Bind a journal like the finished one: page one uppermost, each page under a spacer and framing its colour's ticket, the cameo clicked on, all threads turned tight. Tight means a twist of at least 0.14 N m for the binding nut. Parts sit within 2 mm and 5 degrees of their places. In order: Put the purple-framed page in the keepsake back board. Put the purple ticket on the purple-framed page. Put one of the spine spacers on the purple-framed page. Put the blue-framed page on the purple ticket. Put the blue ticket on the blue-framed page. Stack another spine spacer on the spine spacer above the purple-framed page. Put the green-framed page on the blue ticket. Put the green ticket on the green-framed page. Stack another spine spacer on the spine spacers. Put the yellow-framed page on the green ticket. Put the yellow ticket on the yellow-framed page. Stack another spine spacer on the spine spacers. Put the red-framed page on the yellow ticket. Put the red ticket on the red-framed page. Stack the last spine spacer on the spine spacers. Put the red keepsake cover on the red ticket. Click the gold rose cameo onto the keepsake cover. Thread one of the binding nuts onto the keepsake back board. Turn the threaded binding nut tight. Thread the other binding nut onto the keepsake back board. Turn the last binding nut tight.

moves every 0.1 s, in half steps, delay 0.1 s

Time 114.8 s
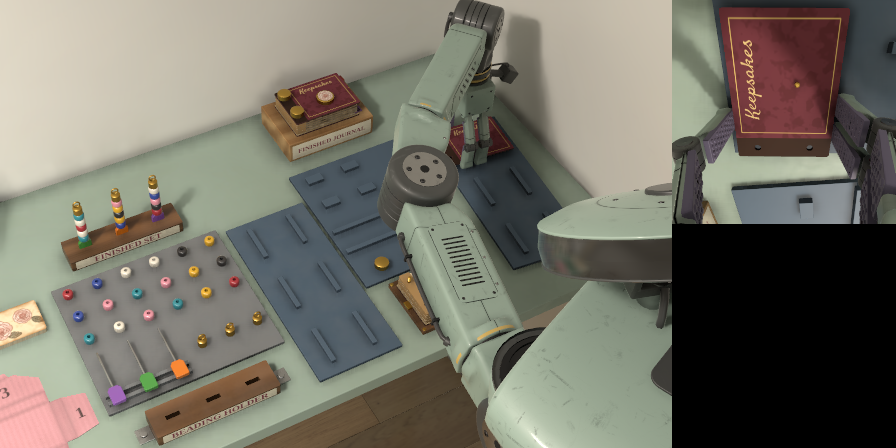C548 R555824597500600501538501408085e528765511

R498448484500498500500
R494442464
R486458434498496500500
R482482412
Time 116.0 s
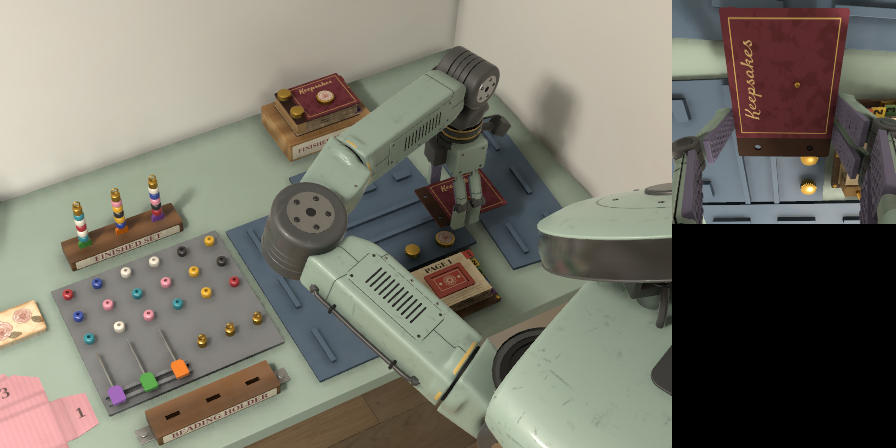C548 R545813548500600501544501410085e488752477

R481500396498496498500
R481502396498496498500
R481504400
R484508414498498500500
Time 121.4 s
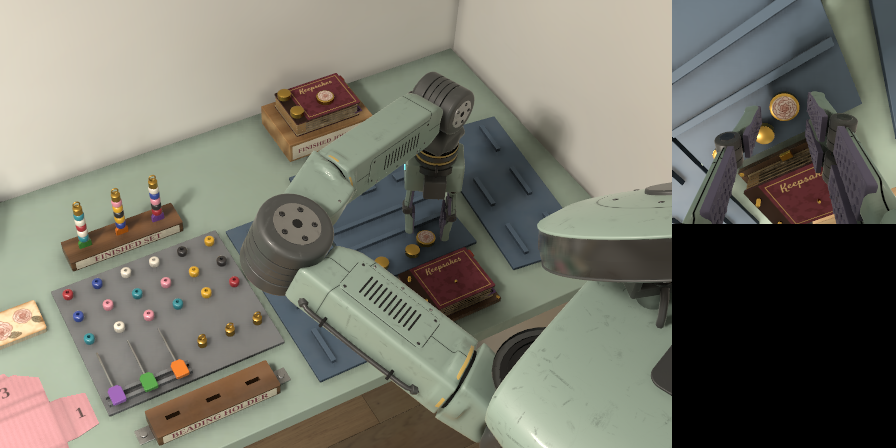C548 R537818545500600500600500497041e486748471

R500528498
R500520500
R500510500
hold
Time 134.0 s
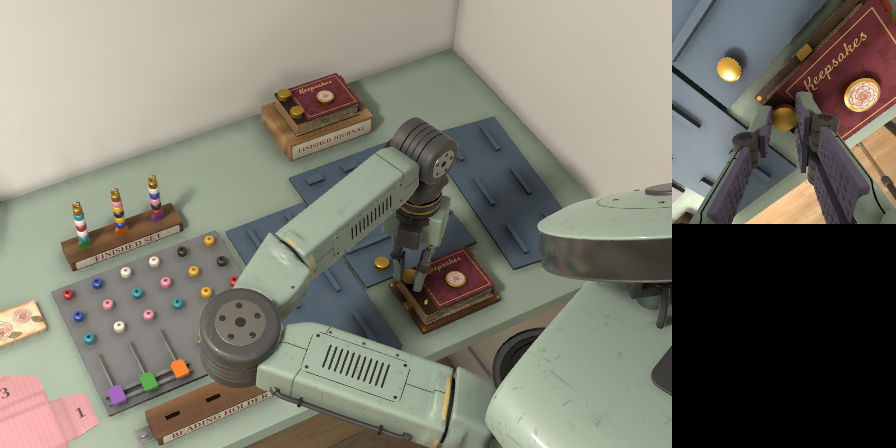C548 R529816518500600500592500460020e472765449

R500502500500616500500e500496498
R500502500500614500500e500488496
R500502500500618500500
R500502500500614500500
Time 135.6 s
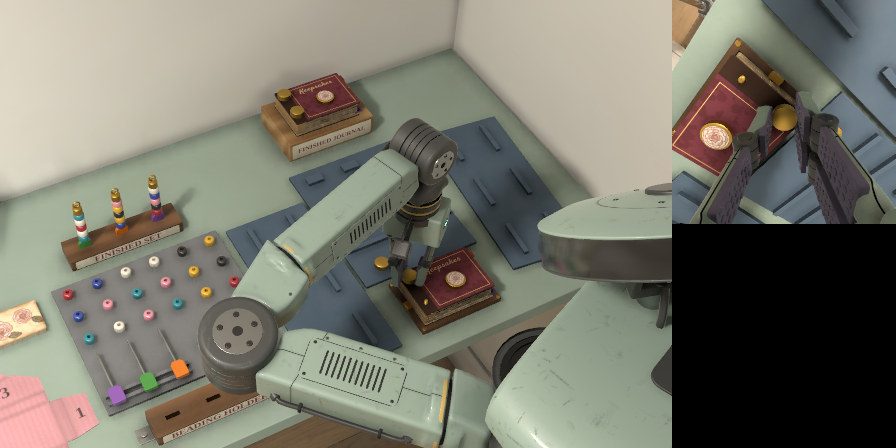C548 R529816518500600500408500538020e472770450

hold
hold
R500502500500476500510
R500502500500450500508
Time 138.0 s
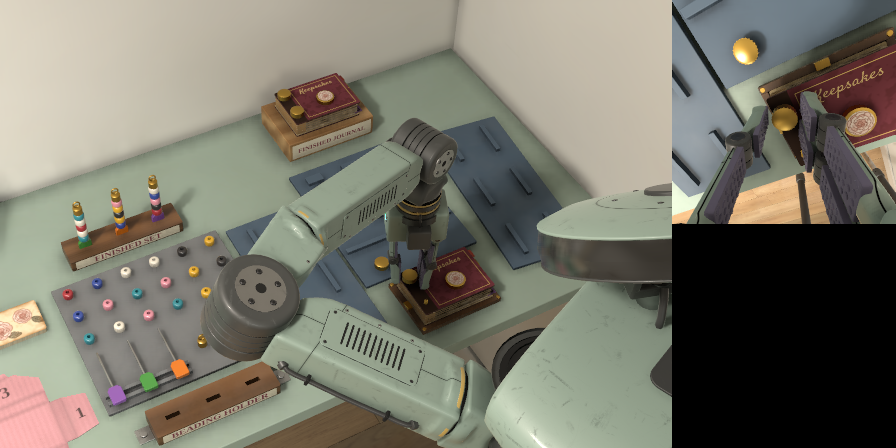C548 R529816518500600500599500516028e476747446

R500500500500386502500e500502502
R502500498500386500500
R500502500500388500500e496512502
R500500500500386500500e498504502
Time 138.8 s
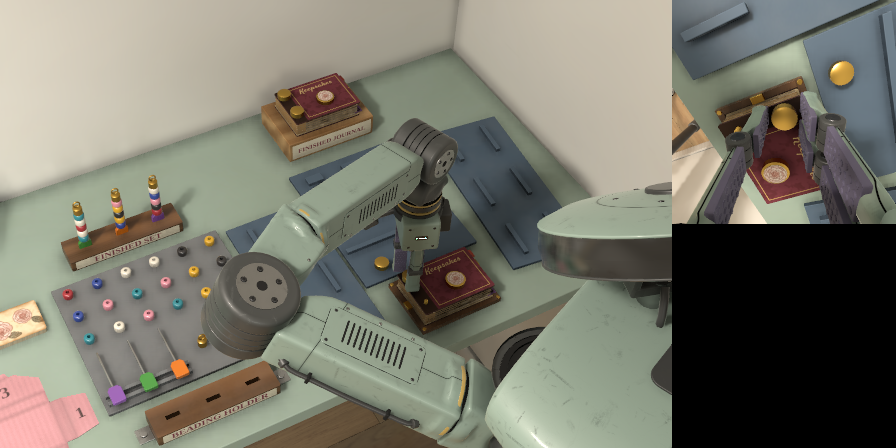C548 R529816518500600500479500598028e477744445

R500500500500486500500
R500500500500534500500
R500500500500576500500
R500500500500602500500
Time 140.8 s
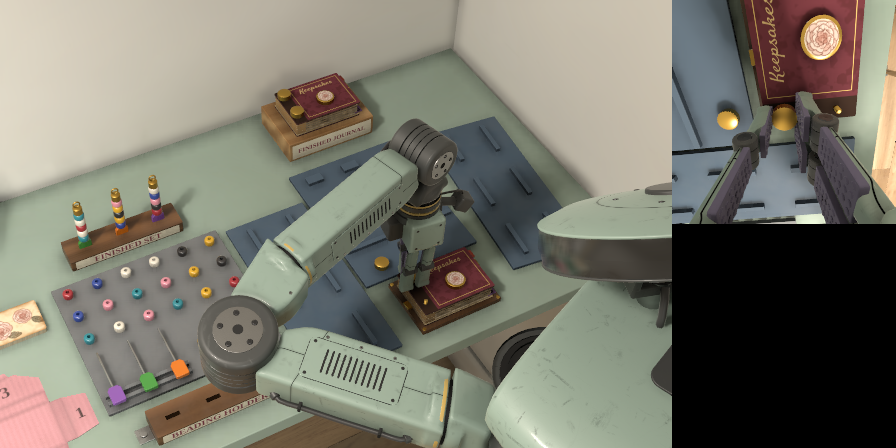C548 R529816518500600501527501404020e472769449

R500500500500614500500
R500500500500616500500
R500500500500614500500e502488500
R500500500500616500500e502482498
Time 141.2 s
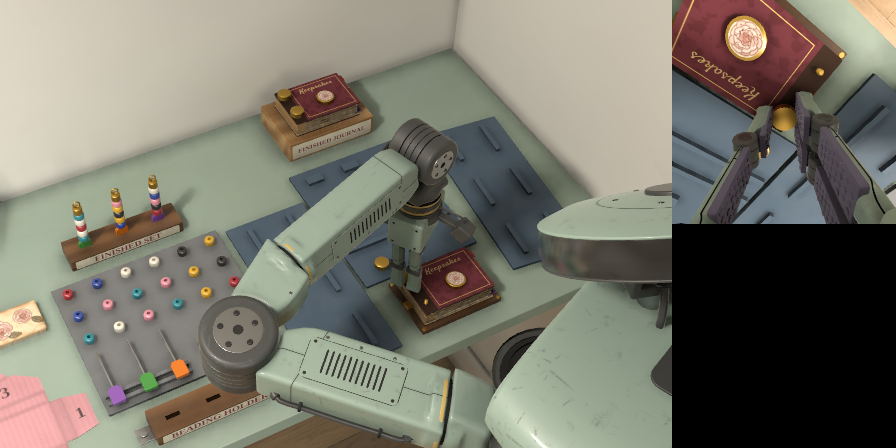C548 R529816518500600500448500415020e472769450

R500500500500616500500
R500500500500616500500
R500500500500614500500
R500500500500612500500
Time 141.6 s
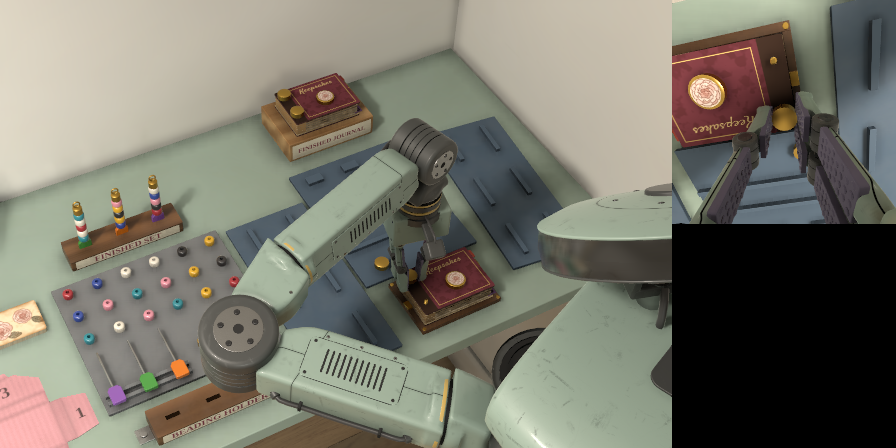C548 R529816518500600500402500480020e472769450

R500500500500592500500
R500500500500568500500
R500500500500536500500
hold
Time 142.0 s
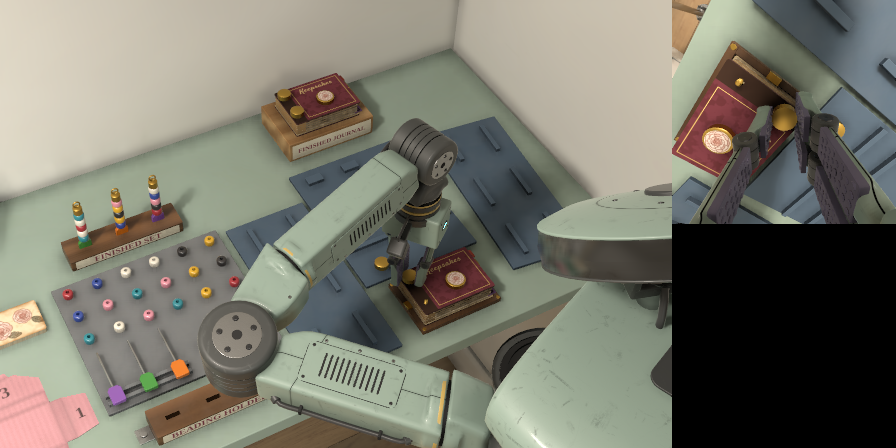C548 R529816518500600500411500545020e472772450

R500500500500502500500
hold
hold
R500500500500476500510
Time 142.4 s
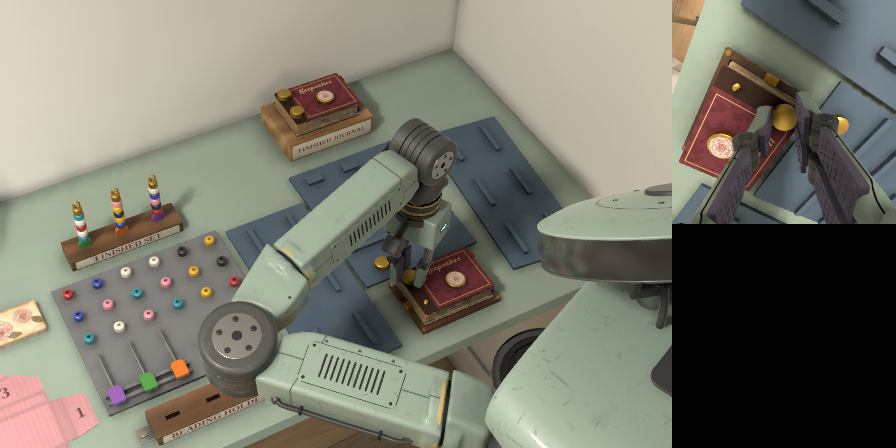C548 R529816518500600500414500550020e472772450

R500500500500450500508
R500500500500420500500e502450490
R500500500500400500500
R500498500500388500500
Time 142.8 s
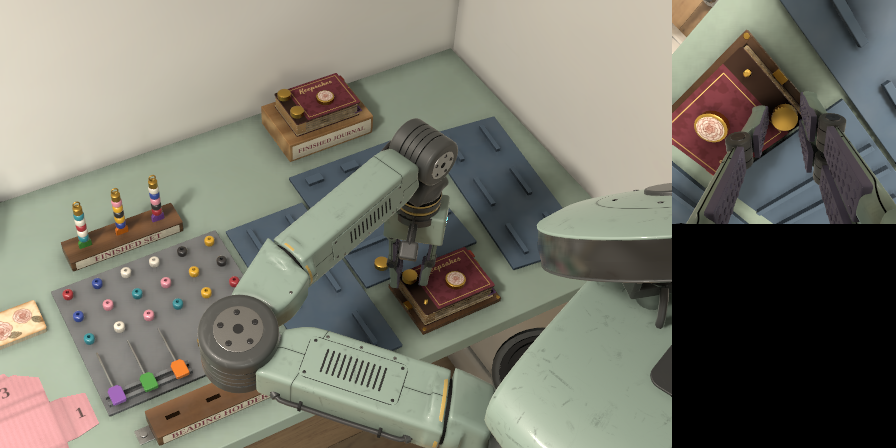C548 R529816518500600500401500510028e472768450

R502500502500386500500
R500500500500384500500
R500500500500384500500
R500500500500386500500
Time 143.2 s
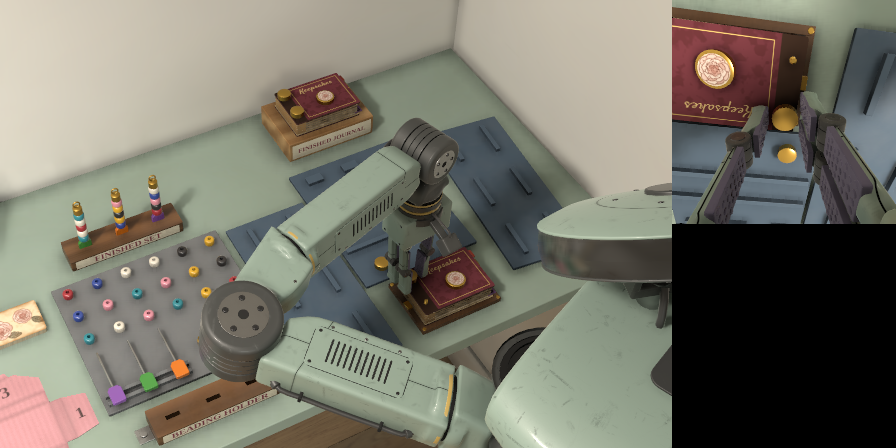C548 R529816518500600500424500435028e473760448

R498500500500386500500
R498500500502386500500e502482492
R498500500502386500500
R500500500500384500500
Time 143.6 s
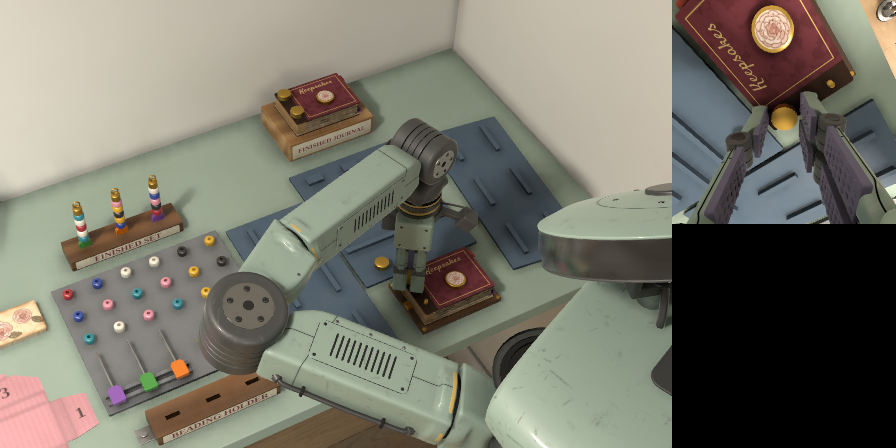C548 R529816518500600500496500400028e474755447

R500500500500386500500
R502500500500386500500
R500498500500386500500
R500498500500386500500e506482498
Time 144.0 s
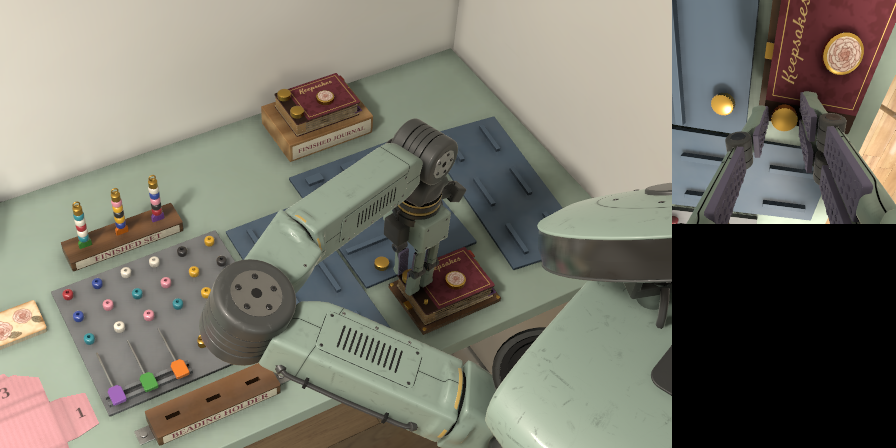C548 R529816518500600500577500436028e476747446

R498500500500386500500e496514500
R500500498500384500500e496512500
R500500500500384500500e500496498
R500500500500386502500e498502500
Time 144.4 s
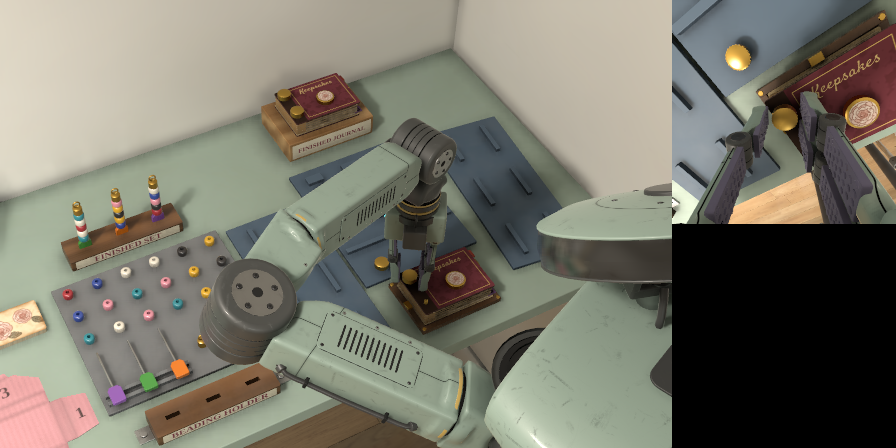C548 R529816518500600500600500503028e476748446

R500502500500386502500
R500502500500384500500e500502500
R502498498500386500500e498504498
R500498500502384500500
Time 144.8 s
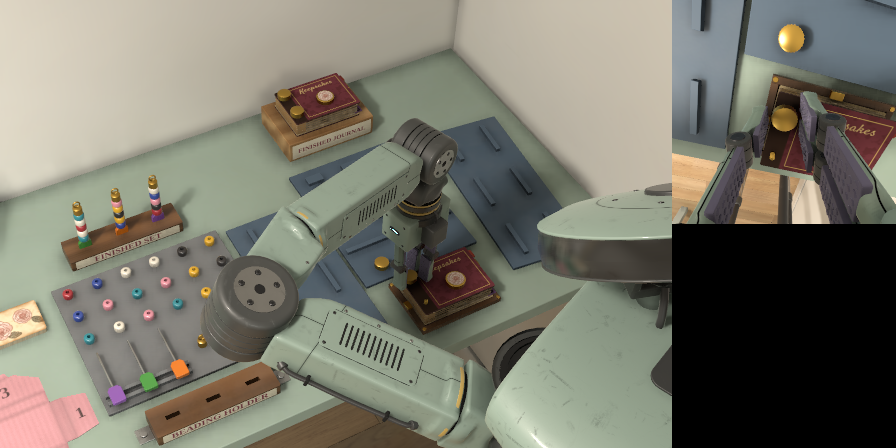C548 R529816518500600500558500582028e476748446

R500500500500386502500e498502500
R500500500500384500500e498504500
R502502500500390500500
R500500500500406500500
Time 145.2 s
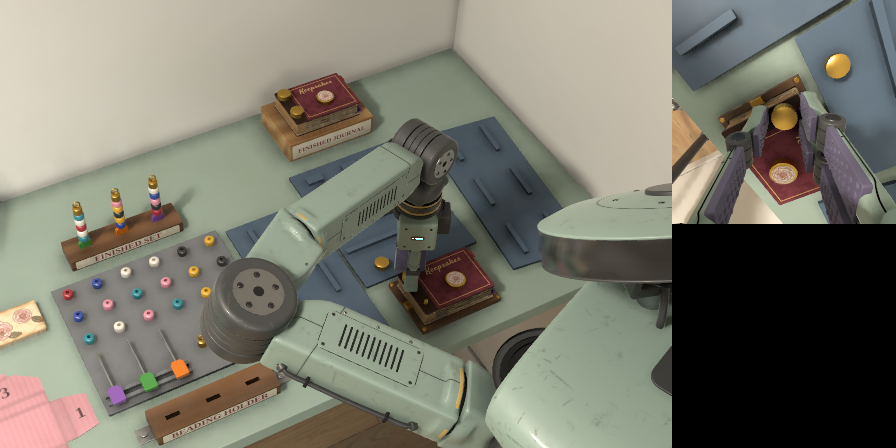C548 R529816518500600500480500598028e476746446

R502498500500438500486
R500500500500486500500
R498500500500534500500e492518500
R500500500500576500500
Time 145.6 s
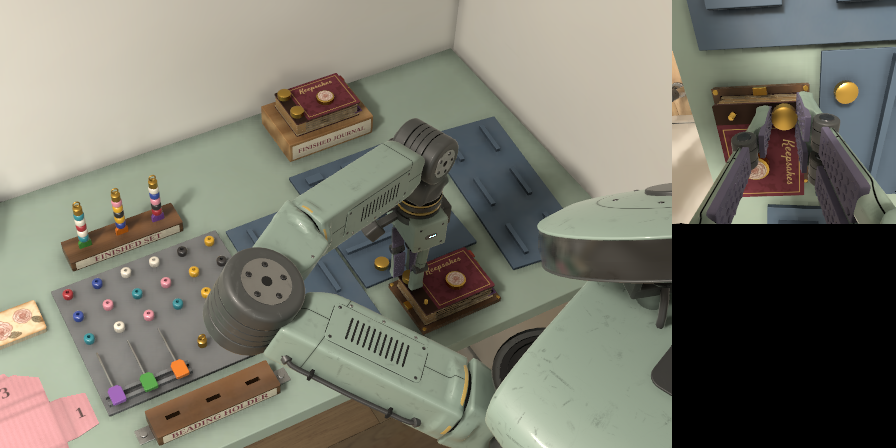C548 R529816518500600500466500594021e477744445

R500500500500602500500
R500500500500612500500
R500500500500614500500
R500500500500616500500e490542506
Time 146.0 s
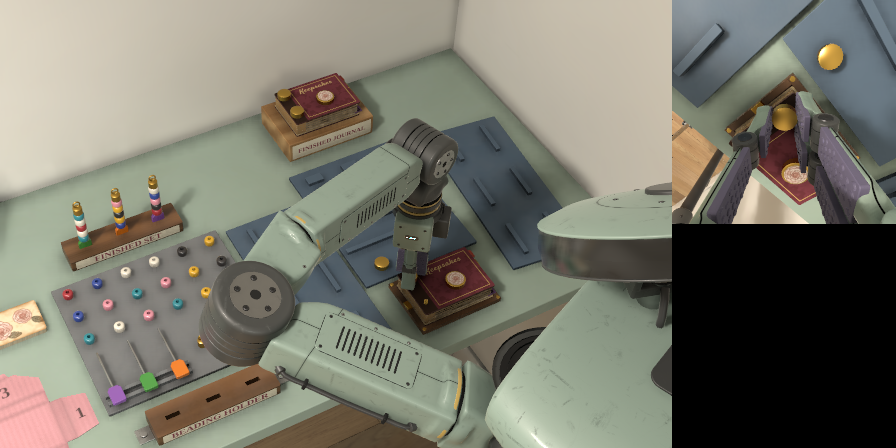C548 R529816518500600500540500592020e475751446

R500500500500614500500
R500500500500614498500
R500500500500616498500
R500500500500614500500
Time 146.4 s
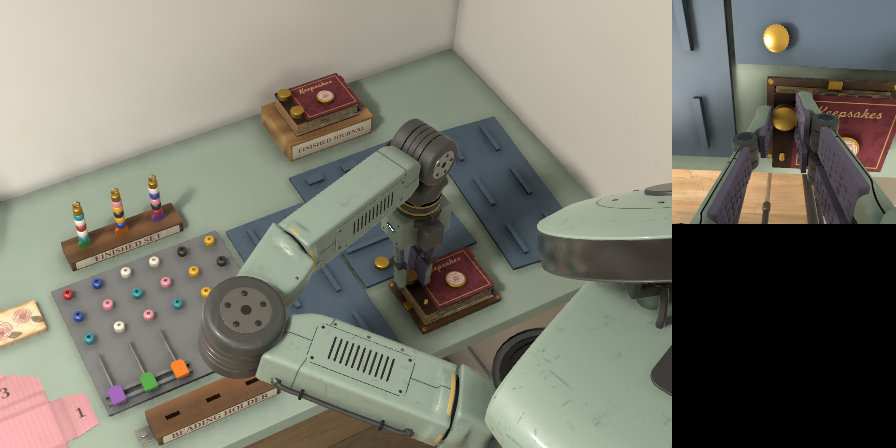C548 R529816518500600500590500543020e473757447

R500500502500616500500
R500500502500616500500
R500500500500614500500e498532508
R500500500500616500500
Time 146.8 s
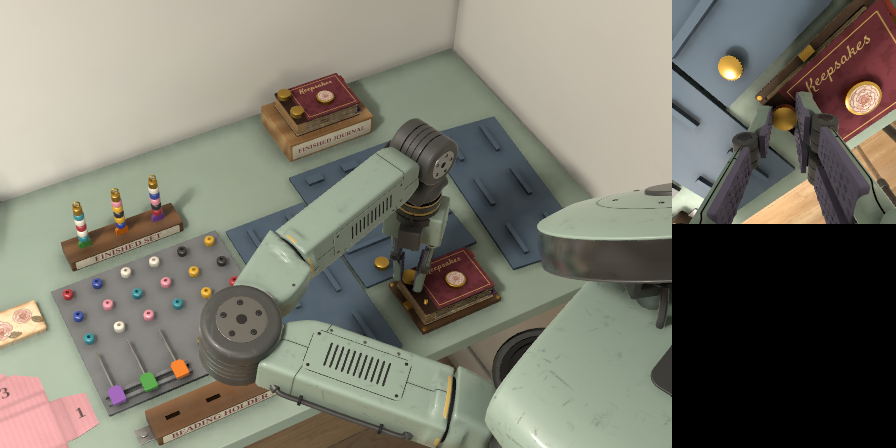C548 R529816518500600501589501454020e473764448

R502500500498616500500
R502500500498616500500
R500500500498616500500e500496500
R500500500500616498500e500492496
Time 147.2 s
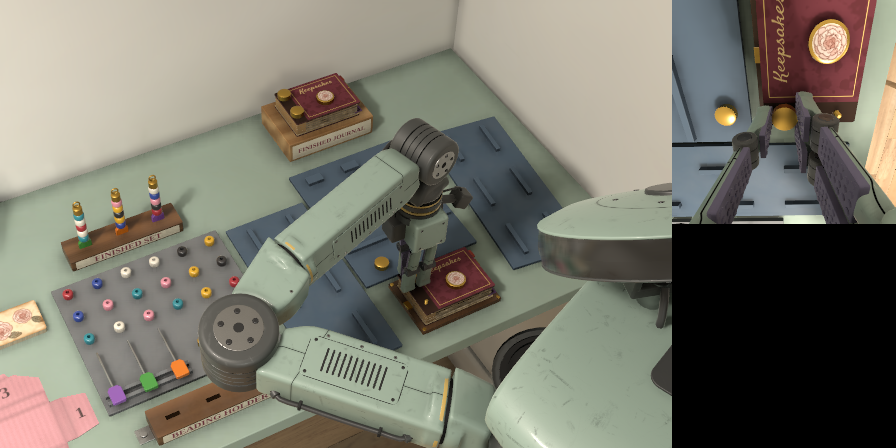C548 R529816518500600500536500407020e472768450

R500500500500614500500
R500500500500614500500
R500500500498616500500e500500502
R500500500498616500500e502484500
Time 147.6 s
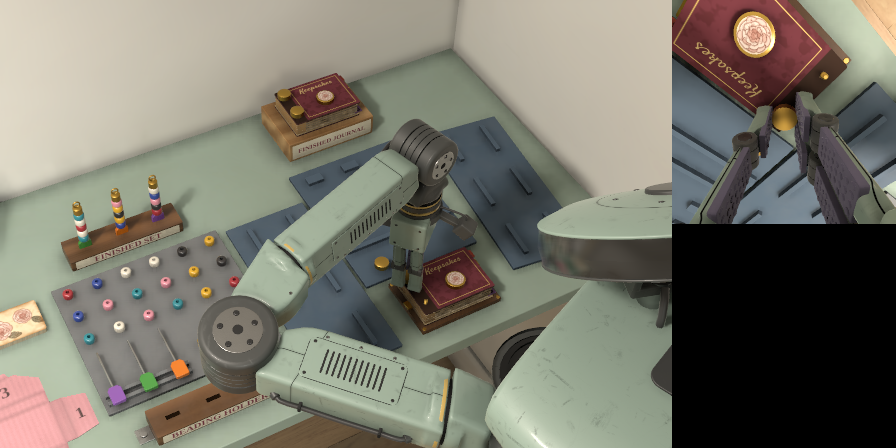C548 R529816518500600501456501410020e472768449

R502500500500614500500
R502500500500614500500
R500500500498616500500e500512506
R500502500498614500500e500484498
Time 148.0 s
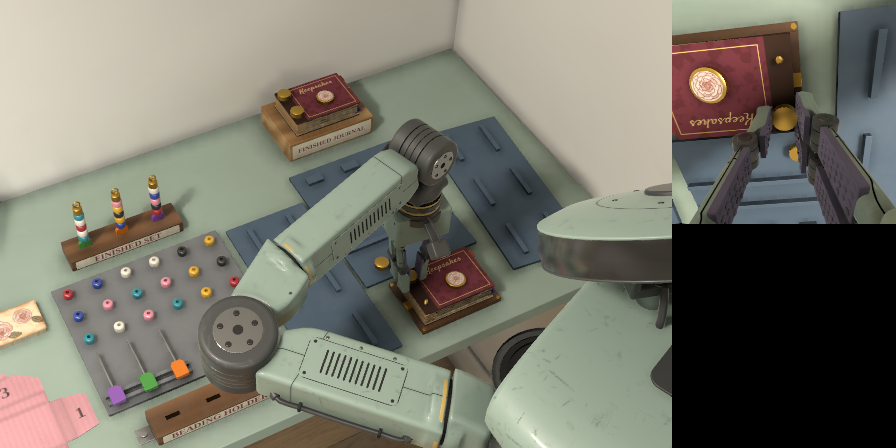C548 R529816518500600500404500472020e472769449

R500502500500610500500
R500500500500594500500
R500500500500568500500
R500500500502538500500
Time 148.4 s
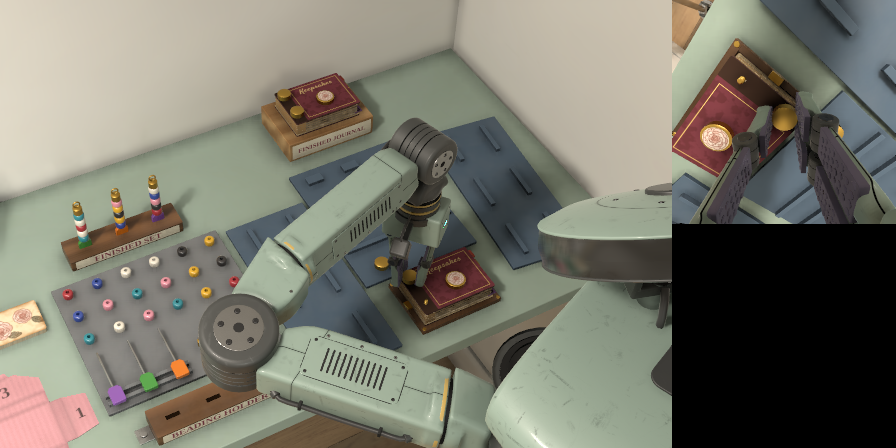C548 R529816518500600499409501541020e472768450

hold
R500500500500502500500
hold
R500500500500496500510
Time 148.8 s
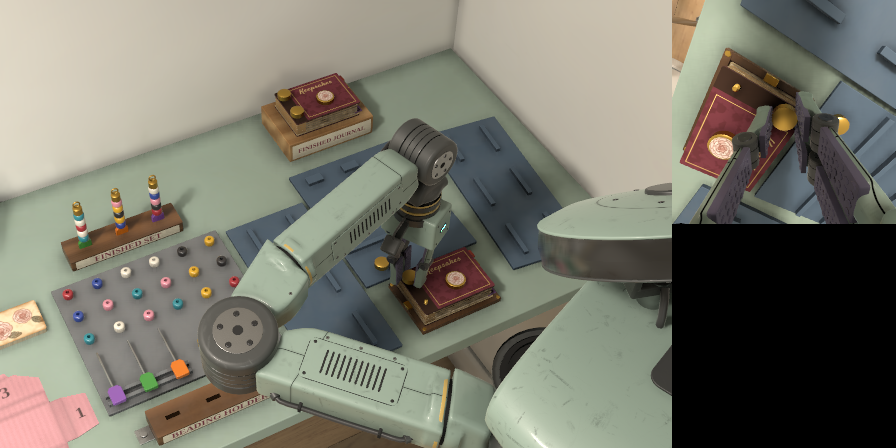C548 R529816518500600500414500551020e472769450

R500500500500476500508
R500500500500452502500
R500500500500422502500
R500500500500400500500
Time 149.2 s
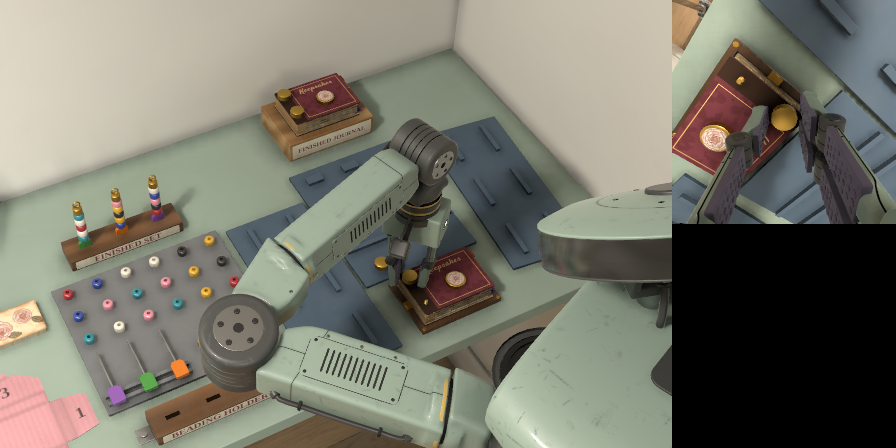C548 R529816518500600500405500530028e472768449

R500500500500388500500
R500500502500386500500
R500500500500384500500
R500500500500386500500
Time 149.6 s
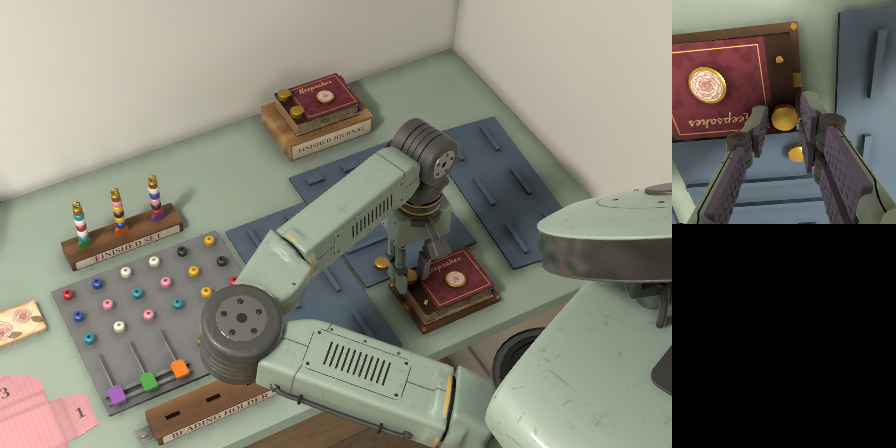C548 R530816518500600500417500444028e473761448

R500500500500384500500
R500500500502386500500
R498500500502382500500
R498500500500384500500
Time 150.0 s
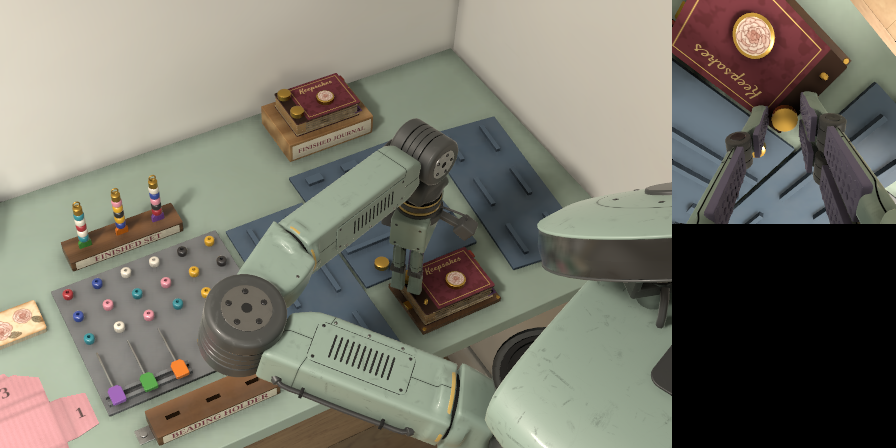C548 R530816518500600500475500403028e474757447

R500500500500384500500
R500500500500388500500
R500498500500388500500
R500498500500386500500e502492498
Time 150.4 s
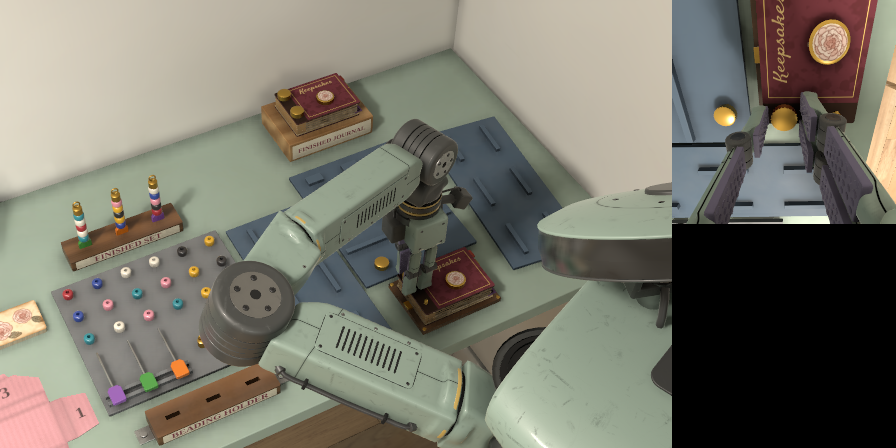C548 R529816519500600500554500416028e475749446

R500500500500384500500e500498498
R500502500500386500500e502496500
R500500498500386500500e500502500
R500500500500386500500
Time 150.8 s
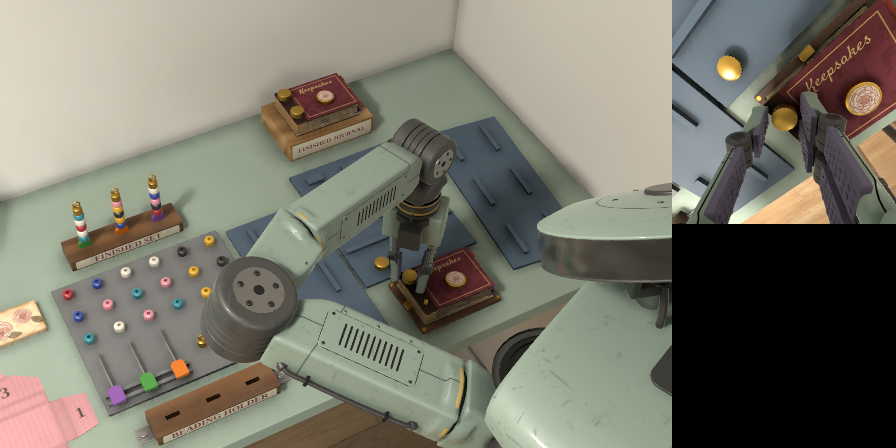C548 R529816518500600500600500494028e476747446

R500500500500386500500e500500500
R500500500500384502500e498504500
R500500500500386502500
R500500500500386500500e500502500
